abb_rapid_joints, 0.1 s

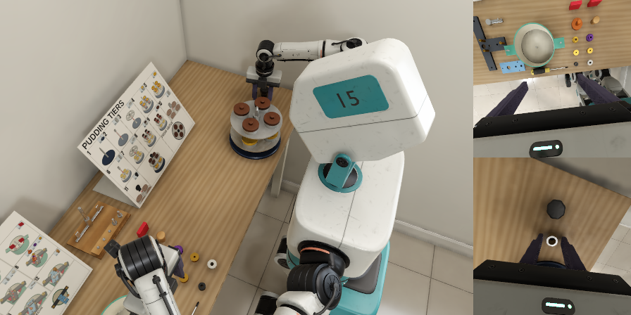R joints 110 77 -122 87 -85 78 -91, 427 -514 26, -1 0 -100, -99 -16 0, 47. L joints 130 75 -98 110 112 -115 40, 346 379 262, 0 0 -100, 0 -100 0, 128. Torso joints 300. Base. Camera 110 541 1123, 22 -55 -80, -92 -38 1
T_ROB_R: MoveAbsJ [110.2,76.9,-121.8,87.3,-84.7,78.4,-90.6], vmax, fine, tool0;
T_ROB_R: g_MoveTo 46.7;
T_ROB_L: MoveAbsJ [130.0,75.1,-97.5,110.5,111.7,-115.2,39.5], vmax, fine, tool0;
T_ROB_L: g_MoveTo 128.0;
Set_torso [299.9];
Set_base [0.0,0.0,0.0];

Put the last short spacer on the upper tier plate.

T_ROB_R: g_MoveTo 6.7;
Set_base [-0.1,-0.1,0.0];
